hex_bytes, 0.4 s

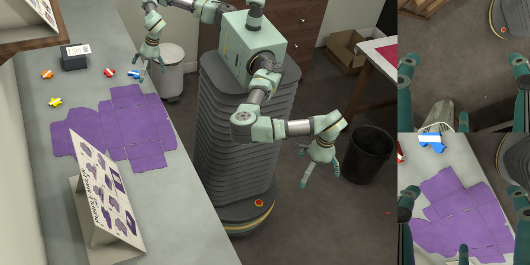R -166 1271 1613, -18 98 -7, 75 9 -66, 142, tips 0 -82 147, 71 41 147, -71 41 147. L 482 1204 1004, 0 100 0, -37 0 93, 142, tips 0 82 147, 71 -41 147, -71 -41 147. Base. Camera 2269, 4 72 70, 100 -6 0

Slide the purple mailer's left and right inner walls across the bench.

7FC7F77FD80E7FC802000800800800800800800800800800800800800800800800000800800800800800800800800800800800800
